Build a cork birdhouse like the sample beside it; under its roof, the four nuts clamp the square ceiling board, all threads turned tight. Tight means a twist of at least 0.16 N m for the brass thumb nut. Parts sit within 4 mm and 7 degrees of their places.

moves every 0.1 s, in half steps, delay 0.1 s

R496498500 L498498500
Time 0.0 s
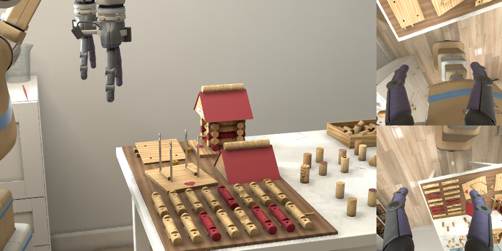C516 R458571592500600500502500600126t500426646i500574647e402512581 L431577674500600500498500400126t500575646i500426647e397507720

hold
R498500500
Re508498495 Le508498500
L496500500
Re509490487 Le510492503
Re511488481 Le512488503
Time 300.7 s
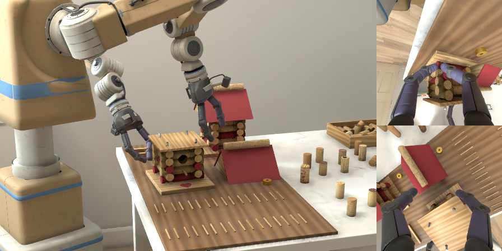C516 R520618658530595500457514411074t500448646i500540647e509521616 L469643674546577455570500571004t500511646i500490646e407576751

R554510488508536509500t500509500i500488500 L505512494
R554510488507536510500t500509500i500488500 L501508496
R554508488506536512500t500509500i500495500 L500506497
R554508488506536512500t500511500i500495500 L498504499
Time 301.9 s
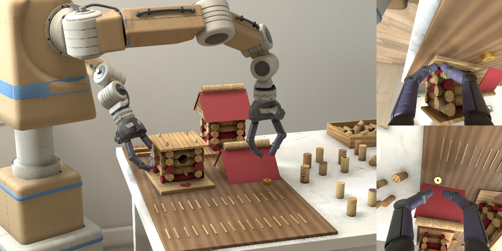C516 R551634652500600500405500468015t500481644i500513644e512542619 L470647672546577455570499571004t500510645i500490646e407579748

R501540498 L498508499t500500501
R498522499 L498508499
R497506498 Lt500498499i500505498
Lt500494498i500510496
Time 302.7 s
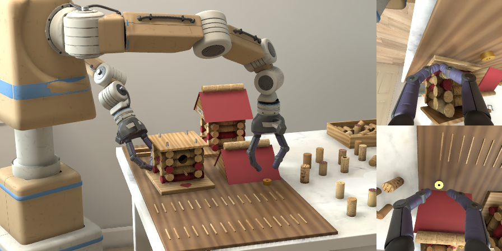C516 R552640652500600500405500470032t500475646i500524647e511546621 L471647672546576455571499571000t500509645i500493646e407579748

R494496498 Lt500504502i500496501
hold
Lt500504502i500496501
Li500496502
R497496498 Lt500505503i500496502
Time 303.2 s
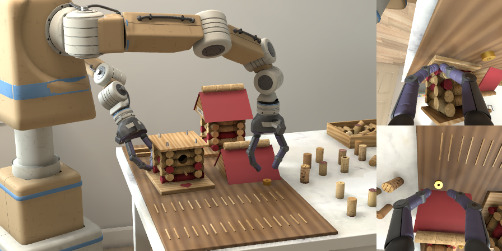C516 R551640651500600500405500470032t500475646i500524647e511546620 L471647672546576455571499571002t500509646i500491646e407579748

hold
Li500495502
Lt500505503
Lt500506503
hold
L497510498
hold
hold
Lt500507502
hold
R497498498
Li500496502
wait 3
Lt500507503i500495502
hold
hold
R498510499
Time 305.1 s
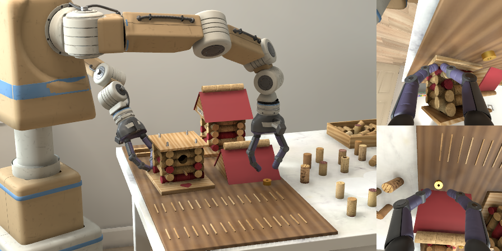C516 R551640651500600500405500470032t500475646i500524647e511546620 L471647672546576455571499571003t500510646i500491646e407579748

R500524497
R500532497
R498532499500500500500 Li500494502
R497528498
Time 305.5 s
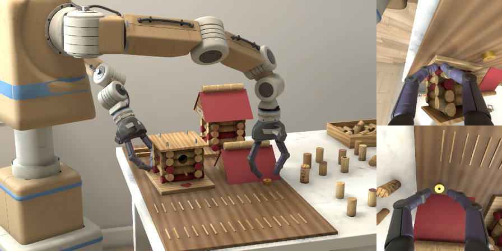C516 R552647651500600500405500470032t500475646i500524647e509552624 L471647672546576455571499571003t500510646i500491646e407579748

R496520499
R497510498
hold
hold
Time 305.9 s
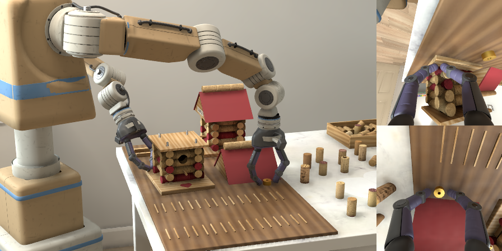C516 R552650651500600500405500470032t500475646i500524647e508555625 L471647672546576455571499571004t500510646i500490646e407579748

R496498499t500504500i500495500
hold
Rt500504500
Rt500504500i500494499 Li500494503
Rt500504501i500494500
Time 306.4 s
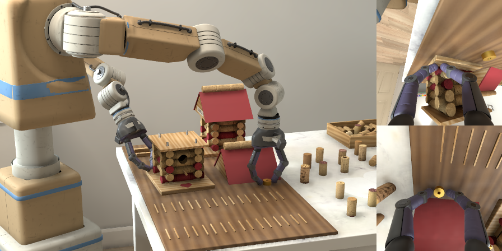C516 R552650651500600500405500470024t500480646i500521647e508555625 L471647672546576455571499571004t500510646i500490646e407579748

Rt500504500
Rt500505500i500495500 Lt500507503
R497498498t500502499i500498499
Rt500509497i500487495
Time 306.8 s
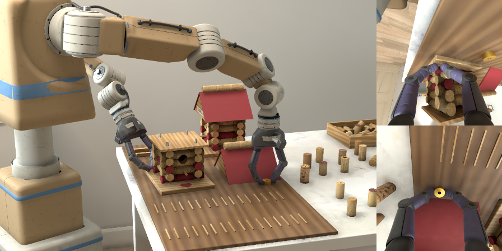C516 R552650651500600500405500470019t500483646i500518647e508555625 L470647672546576455571499571004t500511646i500490647e407579748

Rt500516493i500475489 Lt500507503
R497494498t500521490i500468484
R494480498500496500500
R491466498500488500500t500521490
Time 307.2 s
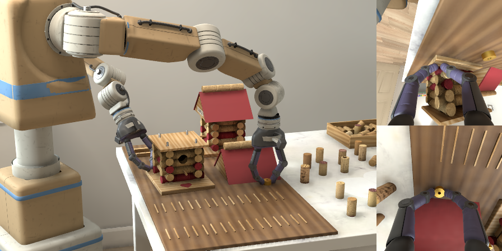C516 R552649651500600500405500469015t500484646i500516646e508554625 L470647672546576455571499571004t500511646i500490647e407579748

R482462497500478500500 Li500493502
R472462497500468500500
R465464496500462500500
R462470497499462502500 Lt500507503
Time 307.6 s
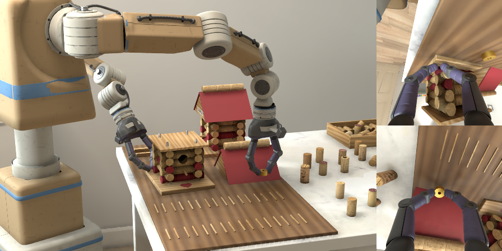C516 R547641651501600500414501449015t500484646i500516646e512544617 L471647672546576455571499571004t500510646i500490647e407579748

R464470498499462502500
R463470500500462500500
R464470498500462500500
R463470500500462503500
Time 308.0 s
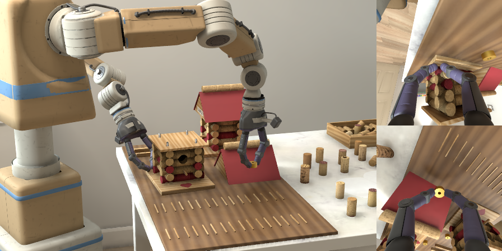C516 R540636651501600500432501427015t500484646i500516646e514537611 L471647672546576455571499571005t500510646i500489647e407579748

R464470498500464503500 Li500495502
R464472498500462500500
R464472498500462500500 Lt500506502
R464470498499464502500
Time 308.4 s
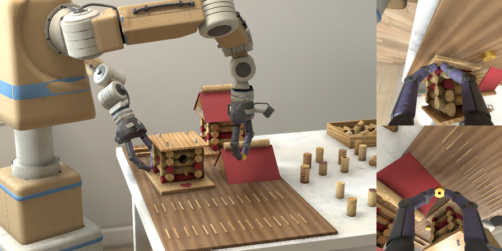C516 R533630651501600500454500411015t500484646i500516646e514531608 L471647672546576455571499571005t500510646i500489647e407579748

R463468500499462502500
R464472498500462500500
R464472498500462500500 Li500496502
R466470499499462502500
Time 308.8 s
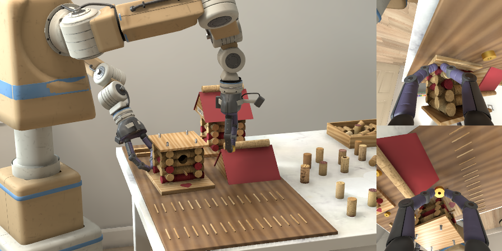C516 R525624651501600500481500402015t500484646i500516646e513526605 L471647672546576455571499571005t500511646i500489647e407579748

R464470501499464502500
R463470500500462500500
R463470500500462500500
R464472498499462502500 Lt500505502
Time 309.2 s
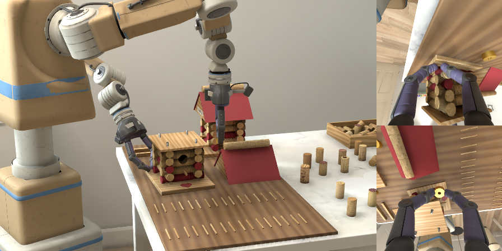C516 R518618651501600500510500400015t500484646i500516646e512521604 L471647672546576455571499571005t500511646i500490647e407579748

R466472499499464502500
R464470501500464500500
R463472500500462500500 Li500496502
R463478500499462502500
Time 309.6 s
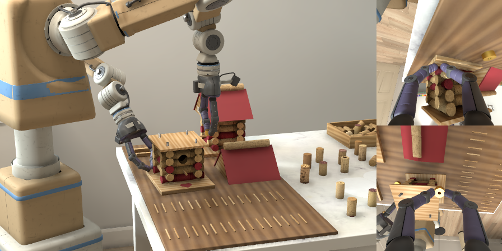C516 R510613651501600500537500407015t500484646i500516646e510516603 L471647672546576455571499571005t500511646i500490647e407579748

R466492499499464502500
R468506499500466500500 Lt500504502
R478520499502476501500
R488524499500482503500
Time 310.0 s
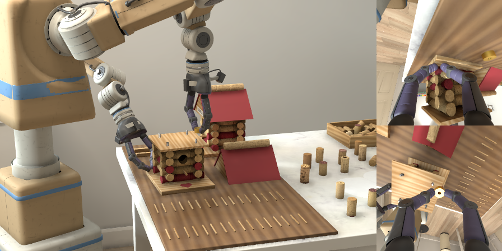C516 R504614651500600500558500418015t500484646i500516646e510516604 L471647672546576455571499571005t500511646i500490647e407579748

R496516499499456502500 Li500497502
R498504499500424500500
R498498499500406500500
R498498499500402500500
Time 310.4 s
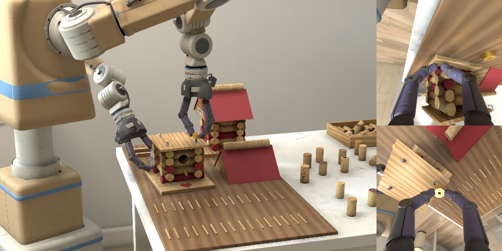C516 R504616651500600500589500454015t500484646i500516646e510517606 L470647672546576455571499571004t500511646i500490647e407579748

R498498499500400500500
R500498500500408500500e494488508
R497496500500442500500
R497496500500476500500 Lt500503501i500497501
